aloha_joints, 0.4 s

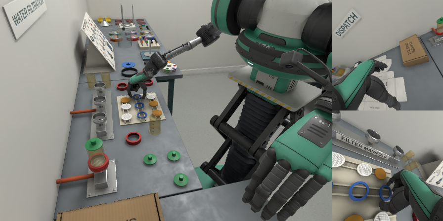R joints -37 43 17 121 10 -64 64, 320 -456 21, 1 -1 -100, 71 -71 1, 32, tips 15 14 124, 15 78 125, 7 44 74, -10 40 66, -21 39 60. L joints 102 82 -93 130 66 -69 52, 439 270 287, 1 0 -100, -100 0 -1, 96, tips 15 12 123, 21 -106 124, 4 -106 125, -13 -107 122, -28 -104 102. Torso joints 326. Camera 714 330 585, -48 -64 -60, -82 57 3
[1.773, 1.438, -1.620, 2.269, 1.148, -1.208, 0.910, 1.00, 0.015, 0.012, 0.123, 0.021, -0.106, 0.124, 0.004, -0.106, 0.125, -0.013, -0.107, 0.122, -0.028, -0.104, 0.102, -0.652, 0.747, 0.298, 2.114, 0.173, -1.117, 1.124, 0.33, 0.015, 0.014, 0.124, 0.015, 0.078, 0.125, 0.007, 0.044, 0.074, -0.010, 0.040, 0.066, -0.021, 0.039, 0.060, 0.326]

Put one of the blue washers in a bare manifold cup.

[1.773, 1.438, -1.620, 2.270, 1.148, -1.208, 0.911, 1.00, 0.015, 0.012, 0.123, 0.021, -0.106, 0.124, 0.004, -0.106, 0.125, -0.013, -0.107, 0.122, -0.028, -0.104, 0.102, -0.654, 0.745, 0.300, 2.119, 0.166, -1.120, 1.126, 0.25, 0.015, 0.019, 0.124, 0.015, 0.073, 0.125, 0.007, 0.044, 0.075, -0.011, 0.040, 0.066, -0.021, 0.039, 0.060, 0.326]
